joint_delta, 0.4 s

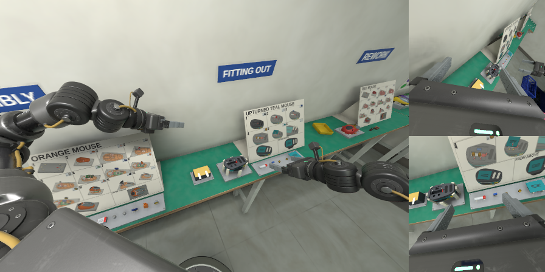R joints 68 49 -77 113 -39 -27 -88, 602 -170 152, 60 50 -63, 64 -77 0, 110. L joints 72 76 -51 141 -59 -22 -44, 503 309 321, 77 -37 -52, -31 -93 21, 110. Torso joints 719. Base. Camera 129 29 642, 70 26 -66, 35 -94 0

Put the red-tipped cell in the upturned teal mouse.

R457448488417560499429455
